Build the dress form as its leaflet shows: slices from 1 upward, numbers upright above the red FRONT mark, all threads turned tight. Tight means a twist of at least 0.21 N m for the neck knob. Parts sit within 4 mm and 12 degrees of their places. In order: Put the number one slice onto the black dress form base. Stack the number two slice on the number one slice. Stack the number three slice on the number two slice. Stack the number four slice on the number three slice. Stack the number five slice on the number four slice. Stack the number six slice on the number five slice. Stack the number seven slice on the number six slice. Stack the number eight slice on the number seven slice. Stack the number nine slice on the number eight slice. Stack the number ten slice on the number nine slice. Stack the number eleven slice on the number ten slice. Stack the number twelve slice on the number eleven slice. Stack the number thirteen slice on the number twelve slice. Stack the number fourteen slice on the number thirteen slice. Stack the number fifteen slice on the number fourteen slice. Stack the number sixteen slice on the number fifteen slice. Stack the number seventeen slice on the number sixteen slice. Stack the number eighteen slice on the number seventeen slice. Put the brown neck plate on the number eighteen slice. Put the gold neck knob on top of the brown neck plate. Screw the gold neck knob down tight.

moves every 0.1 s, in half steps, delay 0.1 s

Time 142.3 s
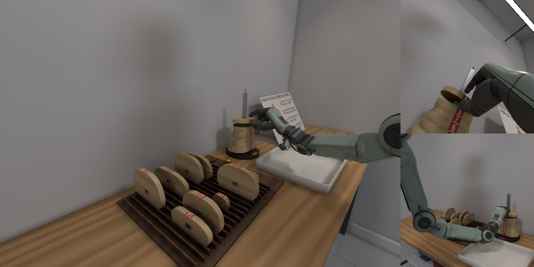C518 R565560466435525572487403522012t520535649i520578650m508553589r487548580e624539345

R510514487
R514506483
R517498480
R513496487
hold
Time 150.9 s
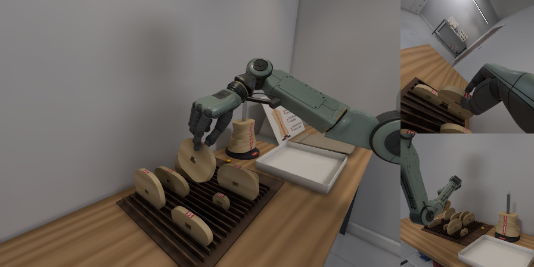C518 R503549363459591498428466439003t519540648i522569650m508554576r487552567e609538341

R519460548497514531500
R521462552497516531500
R526462555497518531500
R529462558497520531500
R529464561497520531500
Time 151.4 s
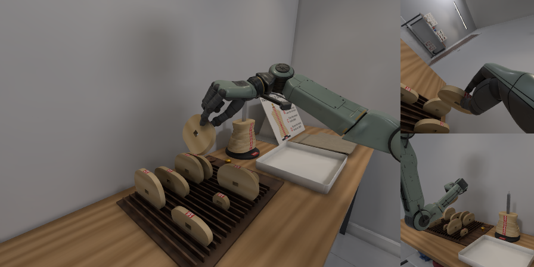C518 R508537378434575503433443452003t519540648i522569650m508554576r487552567e619540337

R532466564497520531500
R535468567498520530500
R539470571498522530500
R542472571497524531500
R545472574496524530500
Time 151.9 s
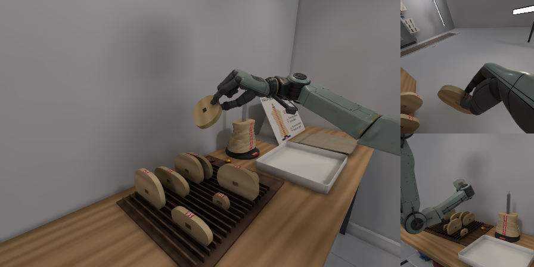C518 R518526397417553516445424466003t519540648i522569650m508554576r487552567e624540333

R548476577497524528500
R549478581497526528500
R550480582497526528500
R553482582497526525500
R555486584497528525500
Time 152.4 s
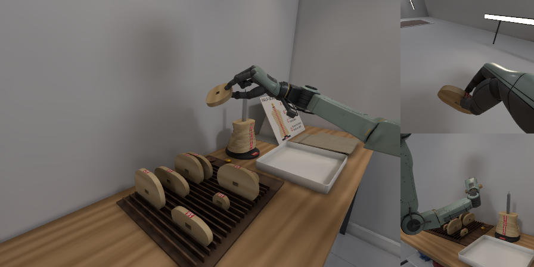C518 R531519420411530535462410480003t519540648i522569650m508554576r487552567e626540332

R556490585496528527500
R557492587494526525500
R557494587496526524500
R556496582496526524500
R555500578496524521500
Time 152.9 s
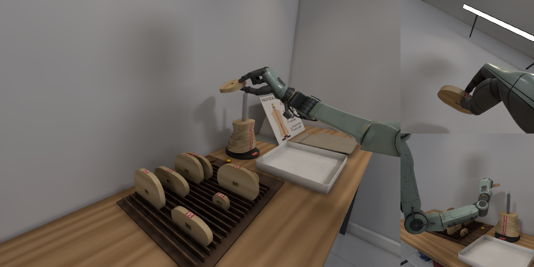C518 R548515445417511555481402492003t519540648i522569650m508554576r487552567e625540336

R550504574496522518500
R545508565494520517500
R541510555496516516500
R534514543497514511500
R522514528497510508500
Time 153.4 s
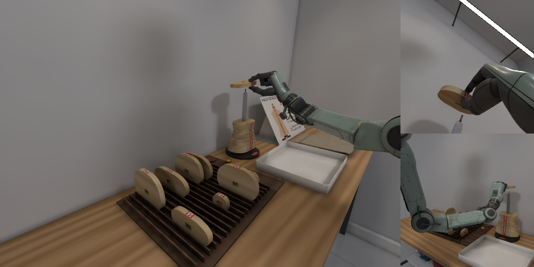C518 R563517464428501569497400498003t519540648i522569650m508554576r487552567e624539345

R514512514497506506500
R507506507499504501500t504520493
R503504503
R501502501500502500500
R500500500
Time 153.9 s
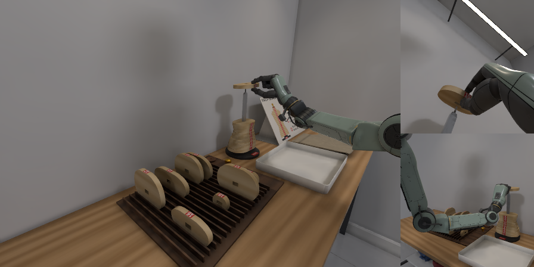C518 R565519467430500572499400500003t520540648i522569650m508554576r487552567e624539345

hold
hold
hold
R499502501499500504500
R499508501496502507500
R499516501497502506500
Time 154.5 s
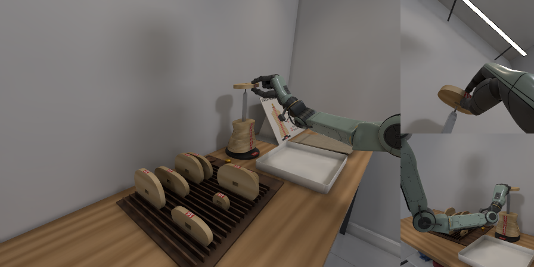C518 R565519467431500572501400500002t520540648i522569650m508554576r487552567e624539345

R500522500
R500526500
R500528500
R500528500
R500524500
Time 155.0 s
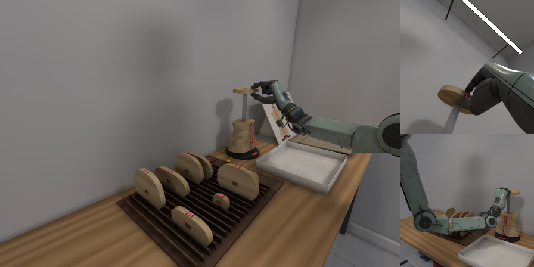C518 R565526467431499573503400502002t520540648i522569650m508554576r487552567e623539346

R500514500
hold
R500502500
hold
Rt503515496i503486495
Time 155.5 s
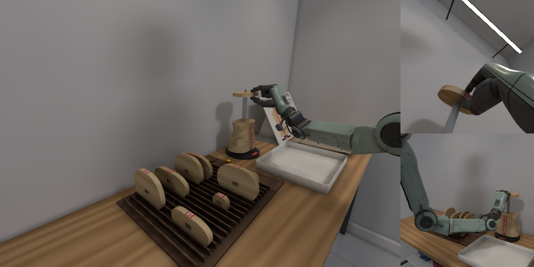C518 R565529467431499573503400502002t520540648i522569650m508554576r487552567e623539347

R500500500t501505499i501495499
R500502500t500499500i500501500
R500504500
R499506499t500499500
R497506500494498494500i500500499
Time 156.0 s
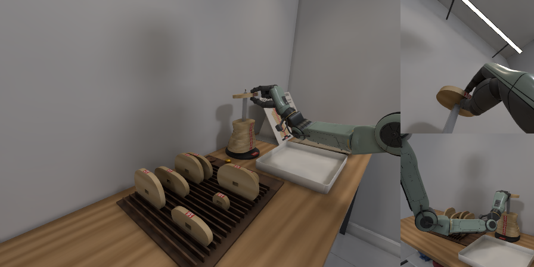C518 R565530467431499573503400502006t519538648i522571650m508554576r487552567e623539347

R499508501489500489500t500498500i499503500
R500518503487500487500t501495500i499508500m500499503r500498503
R499530501487500487500t500494500m500499504r500497507
R497544503487500487500t500496500i499504500m500499509r500497508
R497556503486500489500m500500506r500499507
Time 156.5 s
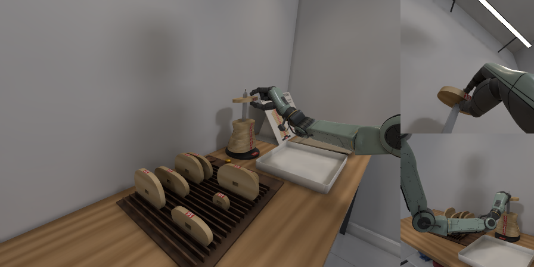C518 R564535467431512572494401511013t520533649i521577650m508553579r487550571e624539345

R497560503486500489500m500501505r500499505
R499558501487500487500i500499500m500500503
R499544501t500501500m500500503r500500502
R500530500497500497500t500502500
R500524500m499500502
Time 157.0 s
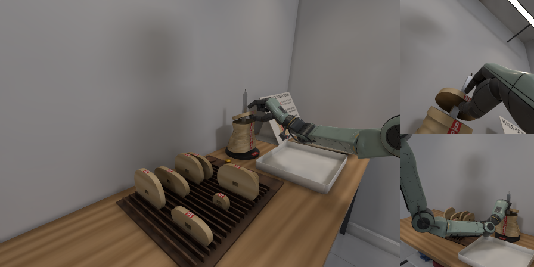C518 R564551468433526570485404521017t519530649i520578650m508553587r487548579e624539345

R500524500t500503500
R504516496m500499502
R509506492
R510504490m500500501
R509504489
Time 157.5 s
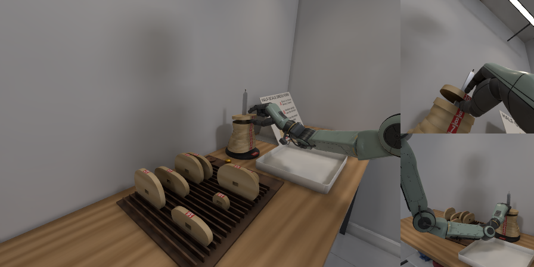C518 R565555467433526570484404521012t520534649i520578650m508552589r487549580e624539345

R510508487
R511512489
R510512490t500498500
R510510490
R516506485
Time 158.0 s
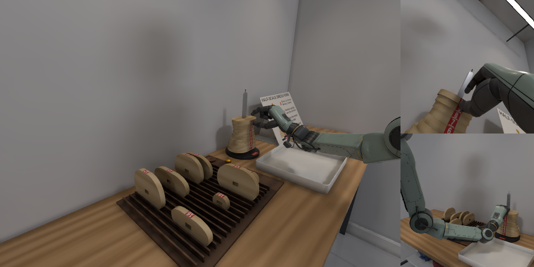C518 R568558464433527570484404522013t519533649i520578650m508552590r487549580e625539343

R517500480t500501500
R511498486t500502500
R504498496
hold
hold
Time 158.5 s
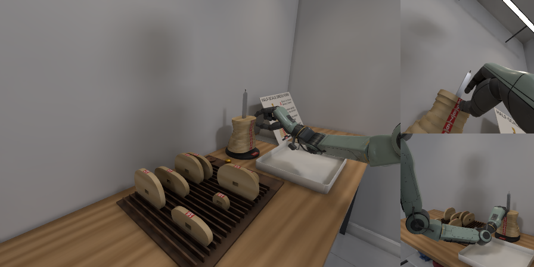C518 R571558461433527570484404522012t520534649i520578650m508552590r487549580e626540339

R496500496500498497500
R492500489501494493500
R486500486503488492500
R480498483503484489500
R476498481503482486500
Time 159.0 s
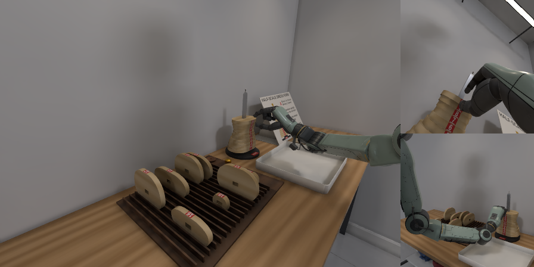C518 R569558459431529567479404520012t520535649i520578650m508552590r487549580e626540339

R472498480503480483500
R465498479503476480500
R461500480503474477500
R455500480502474476500
R451500478502472476500
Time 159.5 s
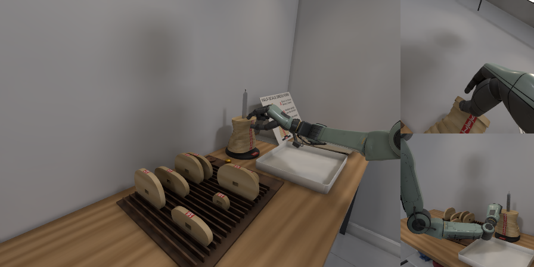C518 R560558453425539553460409510012t520535649i520578650m508552590r487549580e626540341

R448498476502472476500
R446498474503472475500
R444498471502472473500
R442496473500472475500
R439496473500472475500
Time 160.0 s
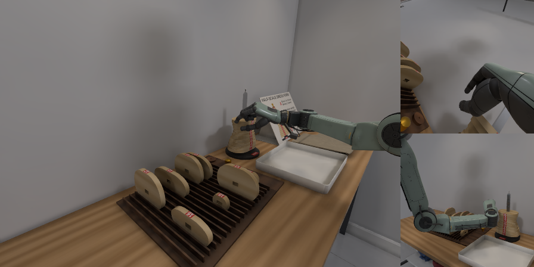C518 R545559445426557535438422495012t520535649i520578650m508552590r487549580e623539347

R437496470500472475500
R437496467500472475500
R435496466502472473500
R435498466502472473500
R437498464500474472500
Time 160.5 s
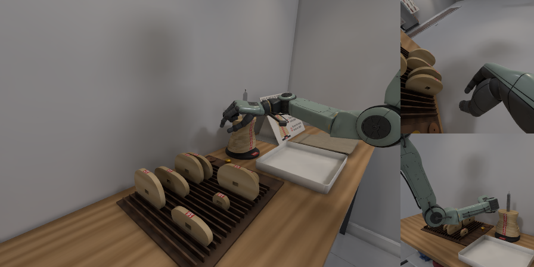C518 R528559436435574517424439476011t519535649i520578650m508552590r487549580e617536357

R437498464500474472500
R437498464502474473500
R438500463502474473500
R439500461500474472500
R442502461500476472500
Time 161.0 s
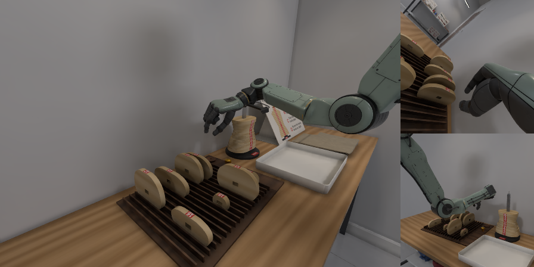C518 R510560424457590503419463454011t519535649i520578650m508552590r487549580e600528369

R445502461503476472500
R451504461503476472500
R452506463503478475500
R456508464502482476500
R463510466503482477500
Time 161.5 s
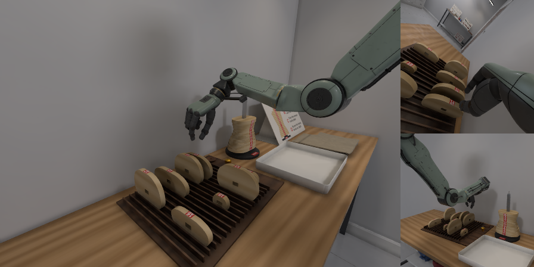C518 R498562414480598499424484437011t519535649i520578650m508552590r487549580e586520374

R469514469503484480500
R473516473503486483500
R480520480502490487500
R485522484501492490500
R493526490
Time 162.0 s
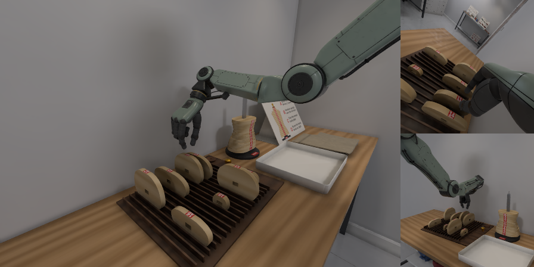C518 R490567406499600500432499426011t519535649i520578650m508552590r487549580e572510376

R499524499
R501518501
R501508501
R500504500
hold
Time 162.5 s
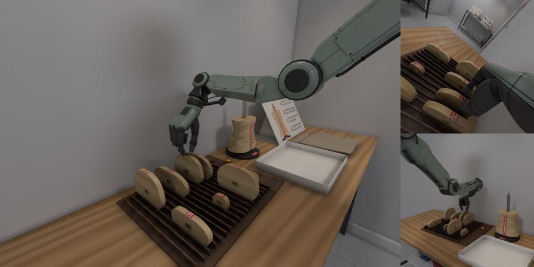C518 R490572405500600500433500426011t519535649i520578650m508552590r487549580e571510376

hold
hold
R500508500
R500516500
R500522500499500499500
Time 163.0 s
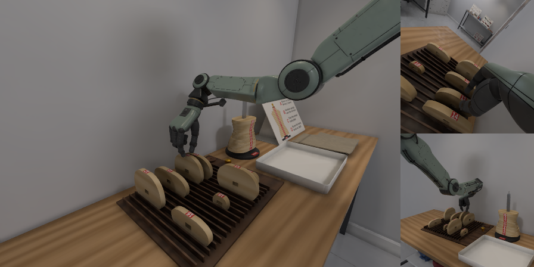C518 R489573405500600500433500426011t519535649i520578650m508552590r487549580e571510376

R500524500
R500520500
R500512500
R500506500
hold
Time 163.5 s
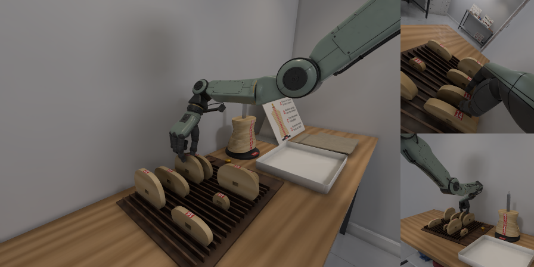C518 R489578405501600499433500426011t519535649i520578650m508552590r487549580e570508377

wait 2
Rt500503500i501496500
Rt500505500i501494500
Rt500505500
Rt500505500i500494500
Rt500505500i500494500
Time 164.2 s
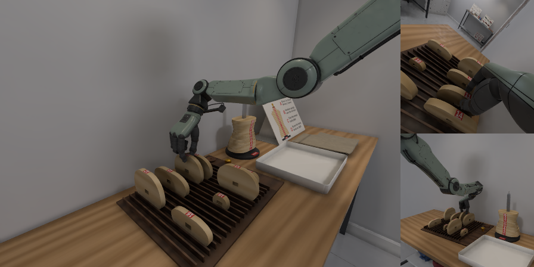C518 R489579405501600499433500426005t520539649i521573650m508552590r487549580e570509377

Rt500504499i500495499m500500499
Rt501511496i502489495m500500497r500500497
Rt502519493i503482492m500500496r500500496
R500496500t502520493i503481493m500500496
R500486500t502520493i503481493m500500496r500500497
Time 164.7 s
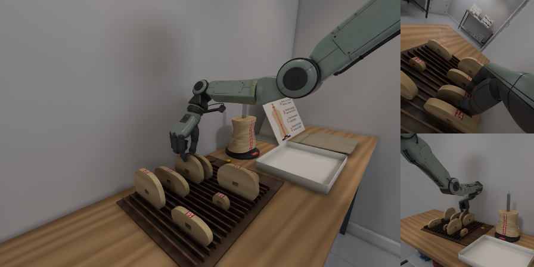C518 R489579405501600499433500426002t520541648i521570650m508553587r487549577e570509377

R500474500m500500496r500500497
R500460500m500500496r500500497
R503452503500500503500m500500496r500501497
R504450507499504507500m500500496r500501497
R506454511498508513500
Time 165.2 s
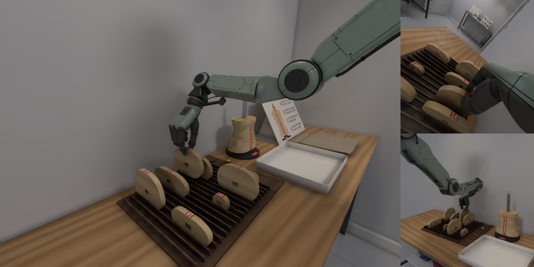C518 R489570405500600500433500426001t519541648i521570650m508553581r487549572e572510376

R508456514497508517500m500500497r500501497
R513456518496510521500
R514456523496514524500m500501498r500501498
R517460526498514527500
R522460528498516530500
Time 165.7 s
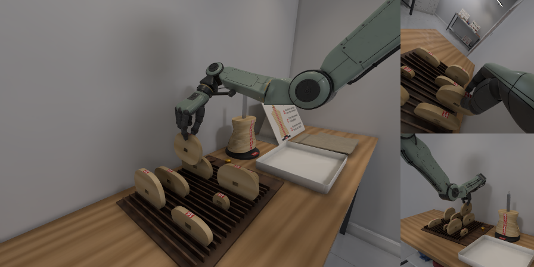C518 R491558410482598498427486433002t519541648i521570650m508553577r487551568e581517375

R529460530497518531500
R532460533497518534500
R535462536497518534500
R537464537498518533500
R541464538498518533500
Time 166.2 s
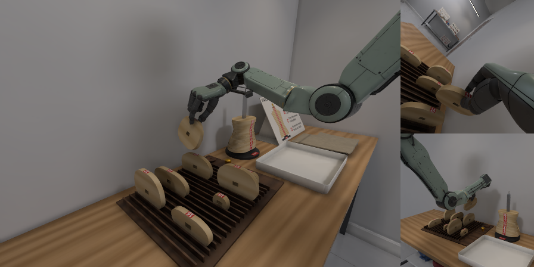C518 R499545420451587502426460447002t519541648i521570650m508554576r487551568e598527371

R544466538498518533500
R546466539500520534500
R549466541500520534500
R552468541500520531500
R552470541500522531500
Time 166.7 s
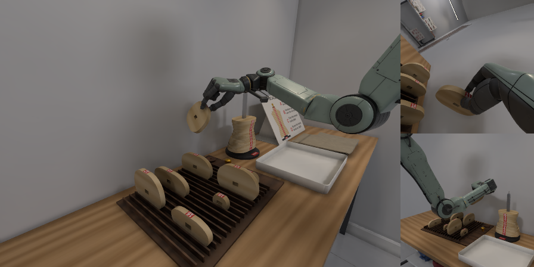C518 R509535430430570512432439459002t519541648i521570650m508554576r487551568e608531366

R552472541500522531500
R553472543500522531500
R555474541500522531500
R555478541500522531500
R555478541500524531500
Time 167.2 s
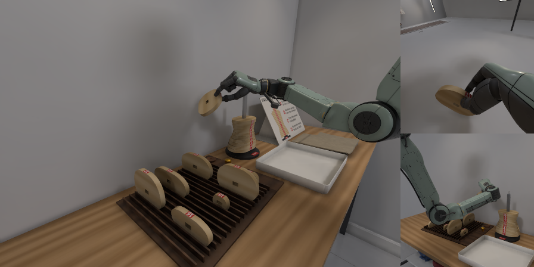C518 R525526443416545529448419473002t519541648i521570650m508554576r487551568e617535359

R556480540497524531500
R555482539496524530500
R555484536497524528500
R555486533497524528500
R556488532497524528500
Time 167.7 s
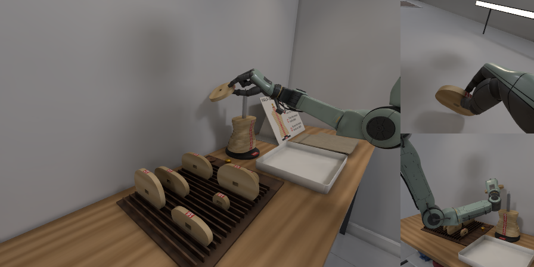C518 R541519455415522547468406486002t519541648i521570650m508554576r487551568e621537353

R555492527496524527500
R554494526496522524500
R551496520496520521500
R549498516496520521500
R545504512496518518500
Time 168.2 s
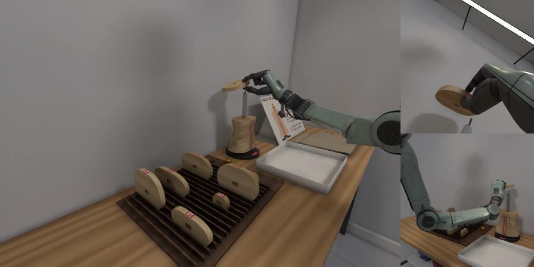C518 R557517463423506564488401495002t519541648i521570650m508554576r487551568e623539347

R540508506496514516500
R533510502497510511500
R524510499496508507500
R514508497497506506500
R507504499
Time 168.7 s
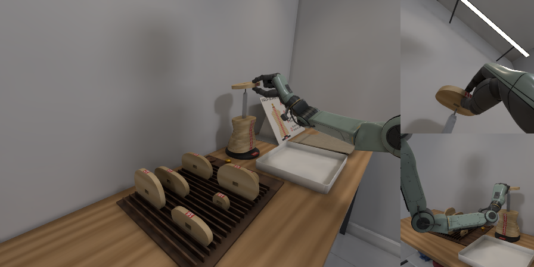C518 R566519465430501571498400500002t519541648i521570650m508554576r487551568e624539344

hold
hold
hold
R499502501500500506500
R499506501500500508500
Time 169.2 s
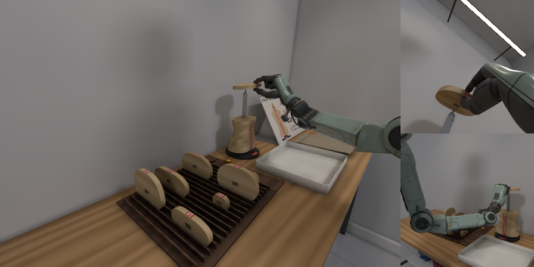C518 R567519465431500572500400500002t519541648i521570650m508554576r487551568e624539343

R499508501501500510500t504519494r500501499
R499508501501500510500
R499514501
R499522499500500503500
R499528499
